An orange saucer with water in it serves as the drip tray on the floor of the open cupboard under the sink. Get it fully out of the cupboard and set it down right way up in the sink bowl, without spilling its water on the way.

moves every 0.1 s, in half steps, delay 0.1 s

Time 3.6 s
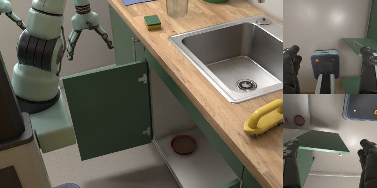C537 R433688587500600500406500465152t500408677i515590678m485590678e445547535 L334681618500600500594500535152t500592677i515409678m485409678e315576539

hold
R500502500 L500502500
R500506500e500508500 L500506500e500508500
R500514500e500514500 L500514500e500516500
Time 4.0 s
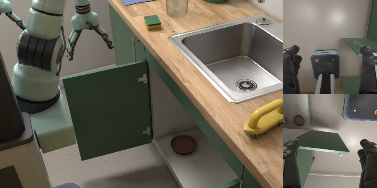C537 R433688587500600500406500465152t500408677i515590678m485590678e445548536 L334681619500600500594500535152t500592677i515409678m485409678e315577539

R500522500e500522497 L500522500e500522500
R500528500e500528500 L500528500e500528500
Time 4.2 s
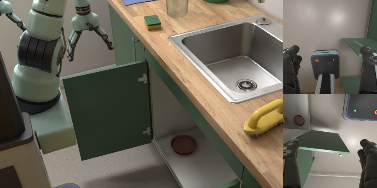C537 R433690587500600500406500465152t500408677i515590678m485590678e445550536 L334683619500600500594500535152t500592677i515409678m485409678e315579539

R500534500e500536500 L500536500e500536500
R500540500e500540500 L500542500e500540500
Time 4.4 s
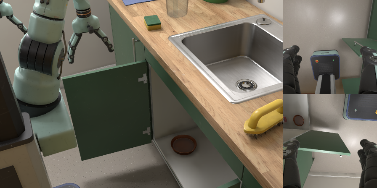C537 R433693587500600500406500465152t500408677i515590678m485590678e445554536 L334687619500600500594500535152t500592677i515409678m485409678e315583539

R500548500e500544503 L500548500e500544500
R500552500e500548508 L499552499e500546503
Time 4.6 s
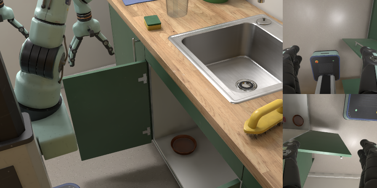C537 R433698587500600500406500465152t500408677i515590678m485590678e445558536 L334691619500600500594500535152t500592677i515409678m485409678e315588540

R500550500e500546506 L499550499e501544501
R499542499e500542500 L500542500e500542500
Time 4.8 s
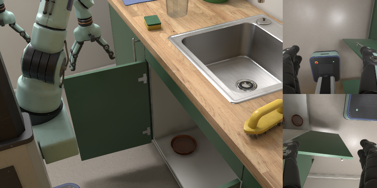C537 R433704588500600500406500465152t500408677i515590678m485590678e445563537 L334697618500600500594500535152t500592677i515409678m485409678e315592540

R499538499e500540497 L501538499e500540500
R500540500e499540499 L500540500e500540500
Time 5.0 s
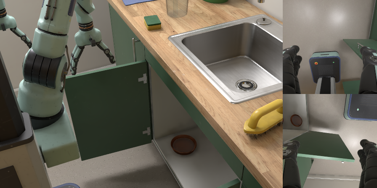C537 R433708587500600500406500465152t500408677i515590678m485590678e445568537 L334702619500600500594500535152t500592677i515409678m485409678e315597540

R500542500e500542500 L500542500e500542500
R500542500e500542500 L500542500e500542500
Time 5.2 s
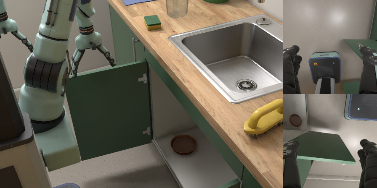C537 R433713587500600500406500465152t500408677i515590678m485590678e445572537 L334706619500600500594500535152t500592677i515409678m485409678e315601540

R500540500e501542499 L500540500e500540500
R500542500e500542500 L500542500e500542500
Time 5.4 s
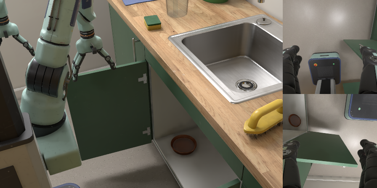C537 R433717587500600500406500465152t500408677i515590678m485590678e445577537 L334711618500600500594500535152t500592677i515409678m485409678e315606540

R500542500e499542499 L500542500e500542500
R500542500e500542500 L500544500e500542500
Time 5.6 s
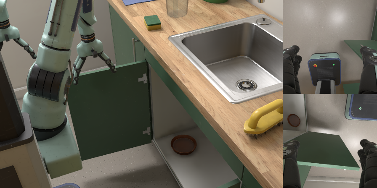C537 R433722587500600500406500465152t500408677i515590678m485590678e445581537 L334715619500600500594500535152t500592677i515409678m485409678e315610540

R500540500e500542500 L500540500e500540500
R500540500e500542500 L500540500e500540500
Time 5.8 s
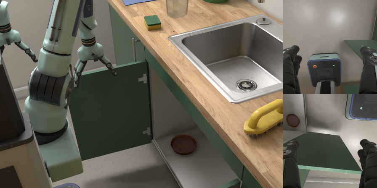C537 R433726587500600500406500465152t500408677i515590678m485590678e445586537 L334720619500600500594500535152t500592677i515409678m485409678e315615540

R500540500e501542499 L500538500e499540499
R500540500e500540497 L499538499e499540499
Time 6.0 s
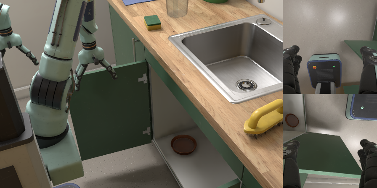C537 R433732588500600500406500465152t500408677i515590678m485590678e445590537 L334725619500600500594500535152t500592677i515409678m485409678e315619540

R500542500e500542500 L500542500e500542500
R499542499e500542500 L500544500e500542500
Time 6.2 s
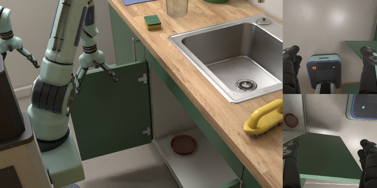C537 R433735588500600500406500465152t500408677i515590678m485590678e445595537 L334728618500600500594500535152t500592677i515409678m485409678e315624540

R500542500e500542500 L500542500e500542500
R500542500e500542500 L499542499e500542500
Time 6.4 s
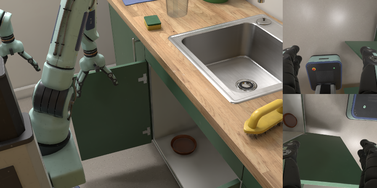C537 R433740587500600500406500465152t500408677i515590678m485590678e445599537 L334733619500600500594500535152t500592677i515409678m485409678e315628540

R500540500e500542500 L500542500e500542500
R500540500e500540497 L500540500e500540500
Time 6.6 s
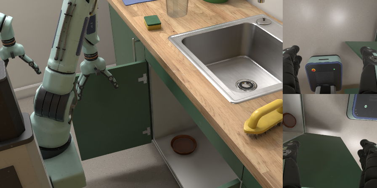C537 R433744588500600500406500465152t500408677i515590678m485590678e445604537 L334738618500600500594500535152t500592677i515409678m485409678e315633540

R500540500e499542499 L500540500e500540500
R500542500e500542500 L500542500e500542500
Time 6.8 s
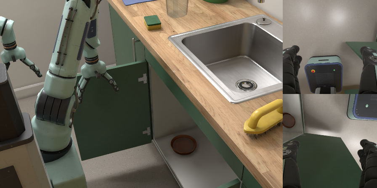C537 R433749588500600500406500465152t500408677i515590678m485590678e445608537 L334742619500600500594500535152t500592677i515409678m485409678e315637540

R500540500e500542497 L500540500e500542500
R500542500e500542500 L500542500e500542500
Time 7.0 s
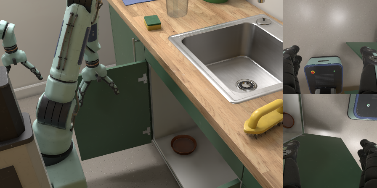C537 R433753588500600500406500465152t500408677i515590678m485590678e445613537 L334747619500600500594500535152t500592677i515409678m485409678e315642540

R499542499e500542500 L500542500e500542500
R500544500e500542500 L500544500e500542500
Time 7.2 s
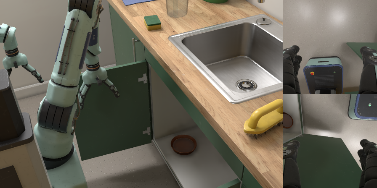C537 R433759587500600500406500465152t500408677i515590678m485590678e445617537 L334752619500600500594500535152t500592677i515409678m485409678e315646540

R500542500e500542500 L500542500e500542500
R500540500e500542500 L500540500e500540500
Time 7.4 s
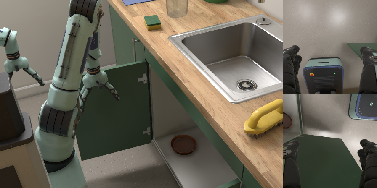C537 R433762587500600500406500465152t500408677i515590678m485590678e445622537 L334756619500600500594500535152t500592677i515409678m485409678e315651540

R500538500e500540497 L500538500e500540500
R500540500e500542497 L499540499e500540500
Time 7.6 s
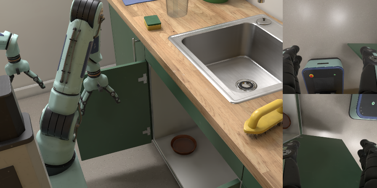C537 R433767587500600500406500465152t500408677i515590678m485590678e445626537 L334760619500600500594500535152t500592677i515409678m485409678e315655540

R500542500e500542500 L500542500e500542500
R500540500e500540497 L500540500e500540500
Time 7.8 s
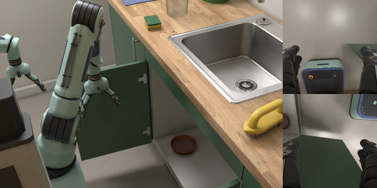C537 R433772588500600500406500465152t500408677i515590678m485590678e445631537 L334765619500600500594500535152t500592677i515409678m485409678e315660540

R500534500e500538492 L500534500e500538497
R499526499e499532489 L500526500e500532497
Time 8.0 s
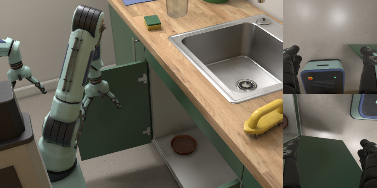C537 R433775588500600500406500465152t500408677i515590678m485590678e445635536 L334768619500600500594500535152t500592677i515409678m485409678e315664539

R500518500e500522494 L500518500e500522497
R500510500e501512499 L500510500e500512500
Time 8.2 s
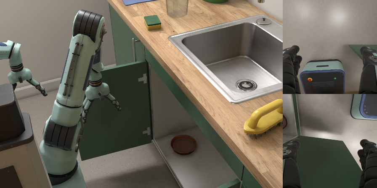C537 R433778587500600500406500465152t500408677i515590678m485590678e445637535 L334771619500600500594500535152t500592677i515409678m485409678e315667539

hold
hold
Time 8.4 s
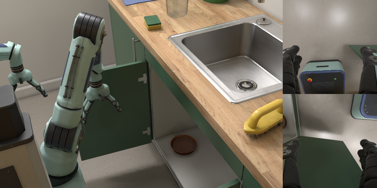C537 R433778587500600500406500465152t500408677i515590678m485590678e445638535 L334772619500600500594500535152t500592677i515409678m485409678e315667539

R503502500 L500502500
R513504501500504500500
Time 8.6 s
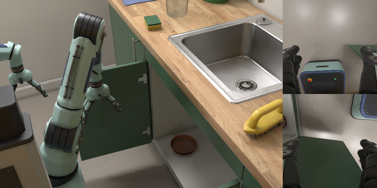C537 R433778587500600500406500465152t500408677i515590678m485590678e445638535 L334772619500600500594500535152t500592677i515409678m485409678e315667539

R527508503500508500500
R551514506501518501500
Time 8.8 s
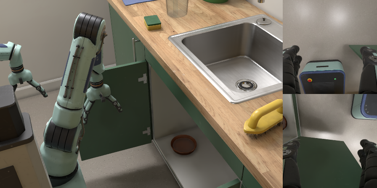C537 R435779588500600500405500467152t500408677i515590678m485590678e446638536 L334772619500600500594500535152t500592677i515409678m485409678e315667539

R575522509503526500500
R593530511503532500500
